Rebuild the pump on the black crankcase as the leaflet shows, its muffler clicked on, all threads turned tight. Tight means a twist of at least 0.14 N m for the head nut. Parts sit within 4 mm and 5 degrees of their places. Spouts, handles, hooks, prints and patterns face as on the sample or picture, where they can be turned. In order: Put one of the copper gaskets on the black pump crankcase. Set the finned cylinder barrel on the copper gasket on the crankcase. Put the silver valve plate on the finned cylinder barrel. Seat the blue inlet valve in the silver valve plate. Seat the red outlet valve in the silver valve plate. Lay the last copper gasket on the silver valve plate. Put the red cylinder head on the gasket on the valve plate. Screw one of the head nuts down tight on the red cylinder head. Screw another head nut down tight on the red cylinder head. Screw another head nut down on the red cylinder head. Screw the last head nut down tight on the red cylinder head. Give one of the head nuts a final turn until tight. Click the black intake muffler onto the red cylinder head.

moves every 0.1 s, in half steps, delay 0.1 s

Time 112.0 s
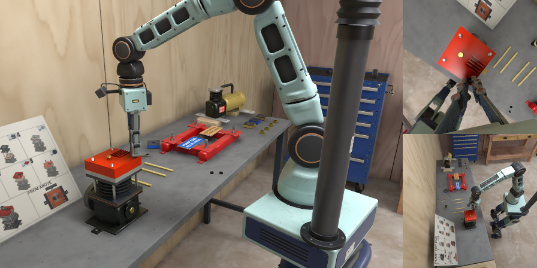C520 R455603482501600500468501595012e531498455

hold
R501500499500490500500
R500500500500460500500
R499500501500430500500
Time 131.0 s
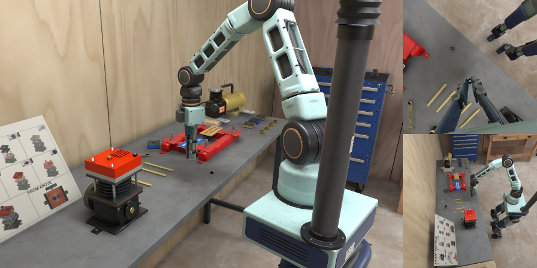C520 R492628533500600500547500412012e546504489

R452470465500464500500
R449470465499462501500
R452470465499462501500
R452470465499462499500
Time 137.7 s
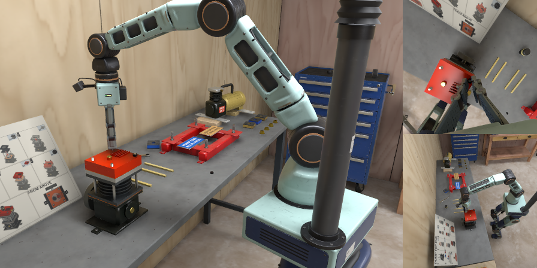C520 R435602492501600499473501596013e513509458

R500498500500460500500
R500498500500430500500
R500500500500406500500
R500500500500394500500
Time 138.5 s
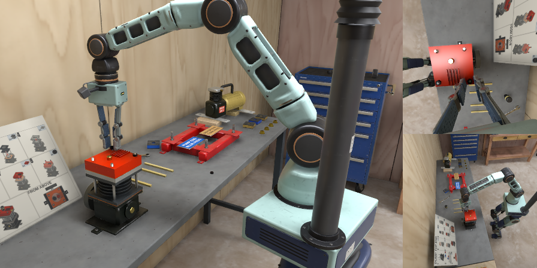C520 R435602492501600500402501522023e515509464

R500500500500390500500
R500500500500388500500
R500500500499388499500
R500500500499386499500
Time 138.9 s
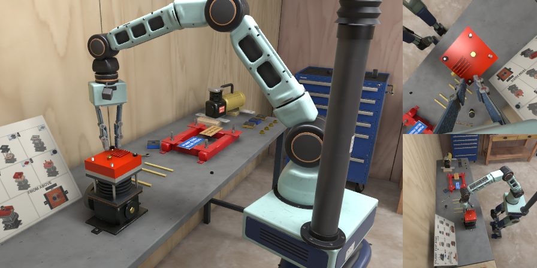C520 R435602492500600500418500442023e517509468

R499500501500386500500
R500500500500388500500
R500500500500390500500
R500500500500388500500
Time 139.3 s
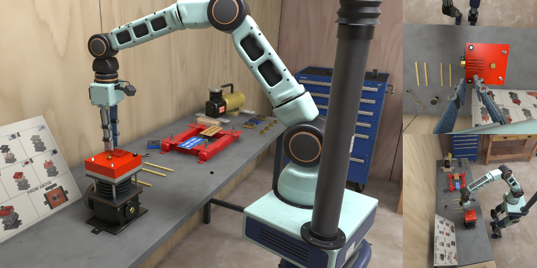C520 R435602492500600500489500401023e518509473

R500500500500386500500
R500500500500388500500e507510529
R500500500500388500500
R500500500500388500500
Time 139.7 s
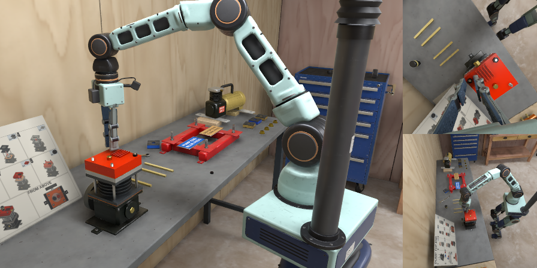C520 R435602492500600500566499425023e520511478

R500500500500390500500
R500500500501390499500
R500500500501388499500
R500500500500390500500
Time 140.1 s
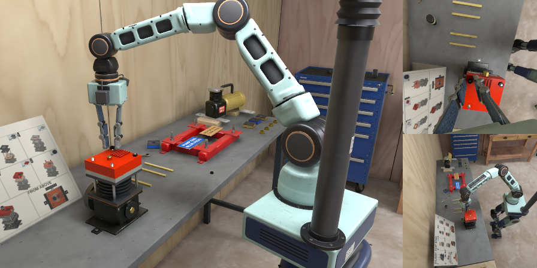C520 R435602492500600500600500499023e521512483

R500500500499400499500
R500502500499416499500
R500502500500450500500
R500500500500482500477
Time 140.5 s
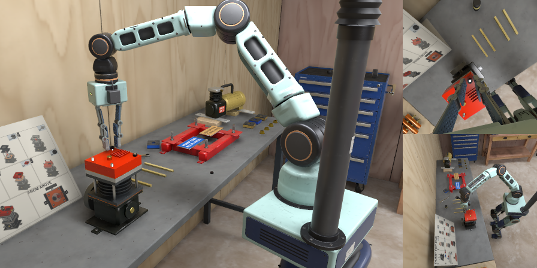C520 R435602492501600499575500567023e521515488

R500498500500500500500
R499500499500504500500
hold
hold
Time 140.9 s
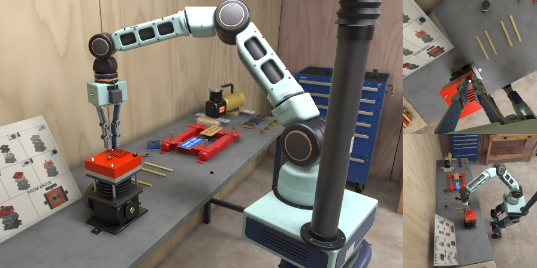C520 R435602492501600500570500572012e521515488

hold
hold
R500500500500536500500
R500500500500574500500
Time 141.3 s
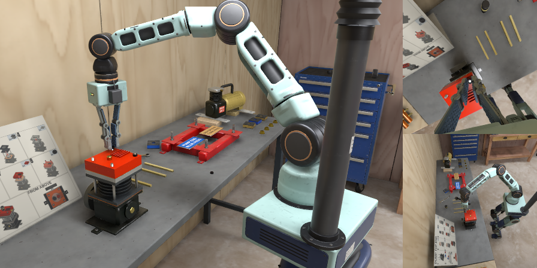C520 R435602492501600500570500571012e521515488

R499500499500598500500
R499500499501606501500
R499500499501610501500
R499500499500610500500
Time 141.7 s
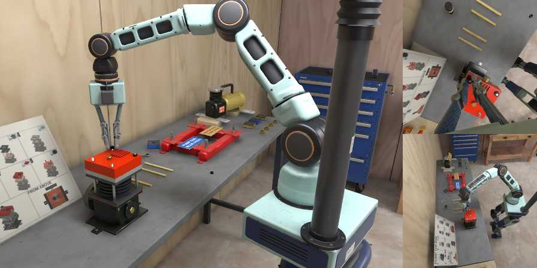C520 R435602492501600499599499513012e521513484

R499500499500614500500
R499500499501612501500e497492481
R499500499500612500500
R499500499499612501500
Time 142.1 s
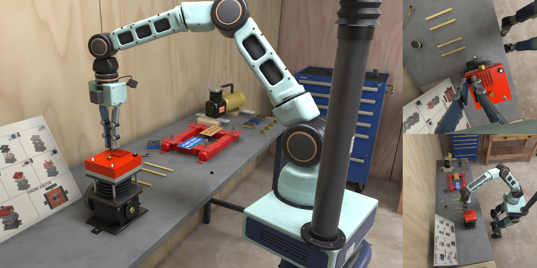C520 R436602492501600500569499428012e519511478

R499500499501610501500
R499500499500614500500
R499500499500612500500
R499500499501612501500
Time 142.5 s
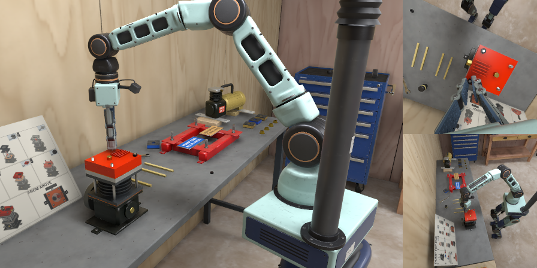C520 R436602492501600499504499400012e518510474

R497500500500612500500
R497500500500612500500
R499500501501612501500
R500500500501614501500
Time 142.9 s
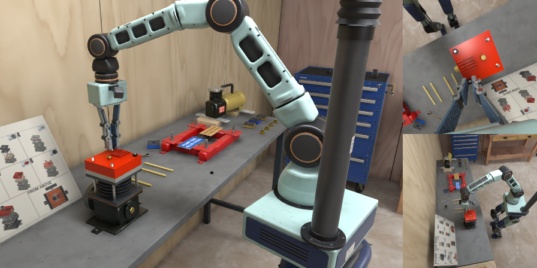C520 R436602492501600499429500430012e517509469

R500500500500614500500
R500500500500614500500
R500500500500612500500
R500500500500612500500
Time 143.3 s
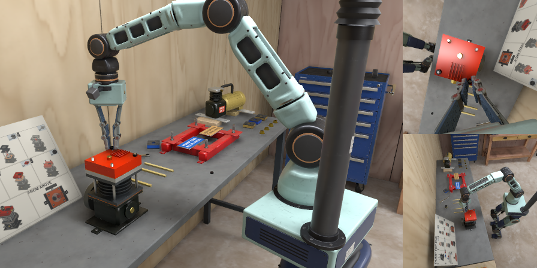C520 R435602492501600499401501517012e515509464

R500500500500612500500
R500500500500610500500
R500500500501602499500
R500500500501586499500
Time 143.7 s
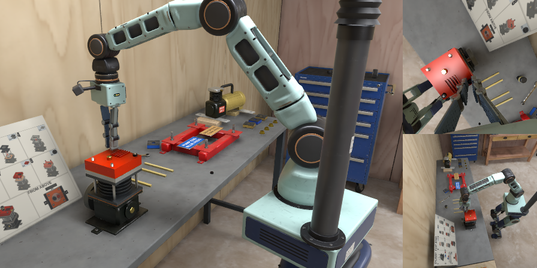C520 R435602492500600499437501578012e514509460

R500500500500550500500
R500500500500516500511
R500500500500500500500
R500500500500490500500
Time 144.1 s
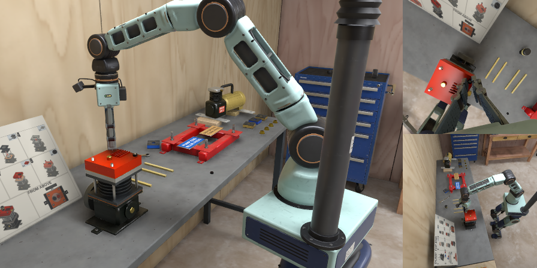C520 R435602492501600499474501596020e512509458

R501500501500462500500
R501500501500430500500
R500500500500406500500
R500500500500392500500
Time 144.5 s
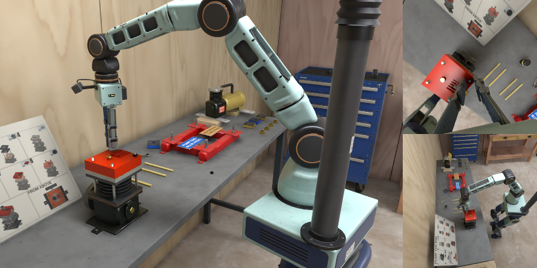C520 R435602492501600499441501581023e513509460

R500500500500386500500
R500500500500390500500
R500500500500388500500
R500500500500388500500
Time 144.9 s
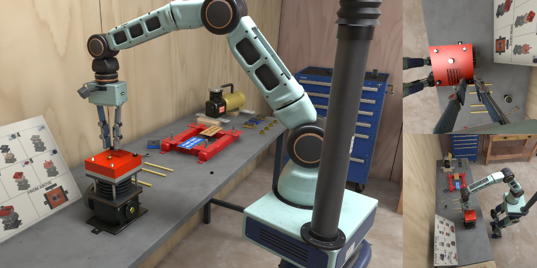C520 R435602492501600499402501521023e515509464

R500500500500386500500
R500500500500386500500
R500500500500388500500
R500500500500388500500
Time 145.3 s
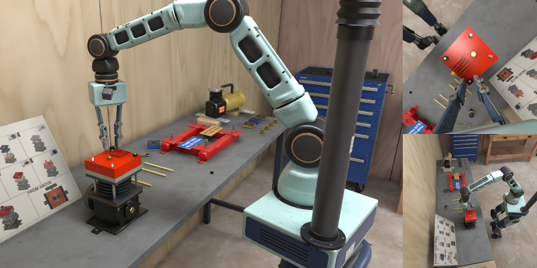C520 R435602492501600500419500441023e516509468

R500500500500388500500e508504530
R500500500499390499500
R500500500499388499500
R499500499500388500500
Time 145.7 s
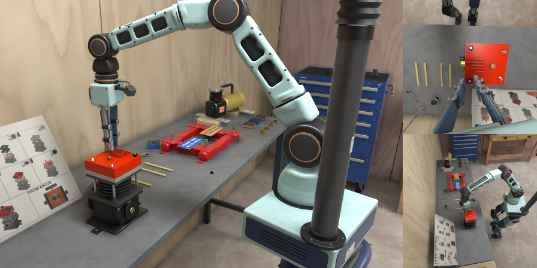C520 R435602492501600500489500401023e518510473

R500500500500388500500
R501500501500388500500
R500502500500390500500
R500502500500388500500
